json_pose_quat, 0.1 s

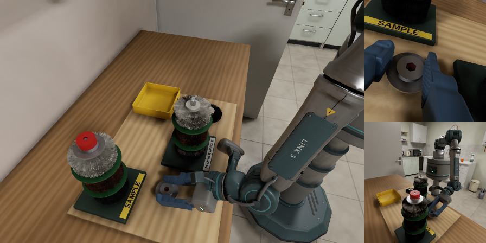R 667 360 899, 86 -21 -47, -22 -97 2, 43. Camera 604 626 1443, 7 -67 -74, -99 -11 1
{"arm": {"position": [0.667, 0.360, 0.899], "rotation": [0.068, 0.853, -0.091, 0.510], "gripper": 0.043}}

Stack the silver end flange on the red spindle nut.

{"arm": {"position": [0.666, 0.361, 0.899], "rotation": [0.067, 0.853, -0.091, 0.509], "gripper": 0.044}}
